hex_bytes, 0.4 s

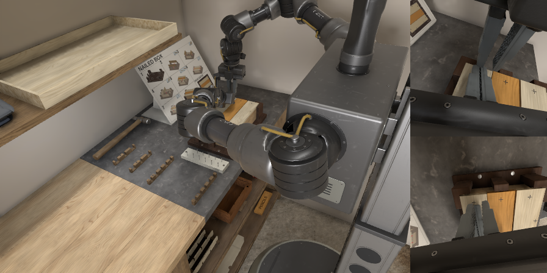R 66 662 1161, -1 100 1, 91 1 -42, 13. L 50 687 1152, 36 48 80, 91 0 -41, 1. Base. Camera 1589, -5 62 78, 100 9 0

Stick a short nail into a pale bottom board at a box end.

81D8158D1800800800E068057EB81380C809804FFC800800800
